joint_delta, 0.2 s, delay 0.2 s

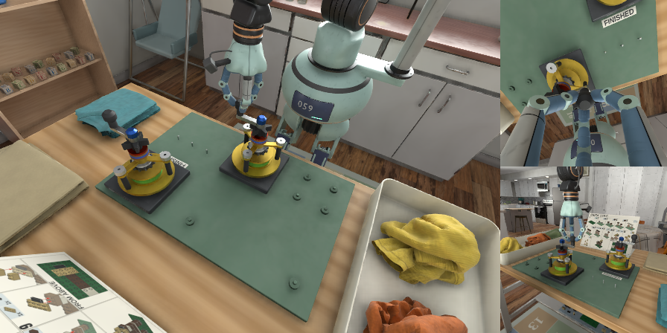R joints 16 12 122 3 36 123, 373 -110 208, 3 -1 -100, -78 -63 -1, 21, tips 0 -17 146, 18 11 146, -15 9 145. Torso joints 281. Base. Camera 821 136 553, -60 -27 -75, -49 87 8

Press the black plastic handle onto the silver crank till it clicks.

R499516502501483499485t500526484i468480475m531482476 B500500500
